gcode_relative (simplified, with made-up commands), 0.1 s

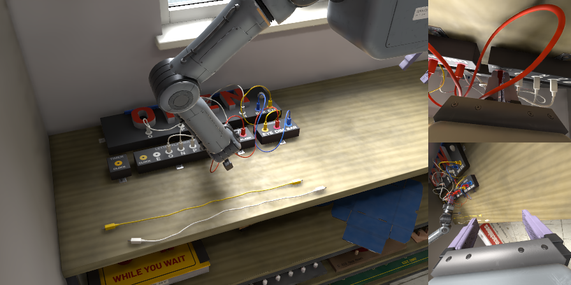R 210 -320 240, 13 51 -85, -18 -83 -53, 94. L 371 329 22, 79 0 -61, 0 100 0, 12. Base. Camera -694 687 897, 74 -27 -62, -34 -94 0

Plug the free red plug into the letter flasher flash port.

T2 G91 G1 X-1.2 Y-0.1 Z0.4 A0.0 B0.0 C0.0 S25.7
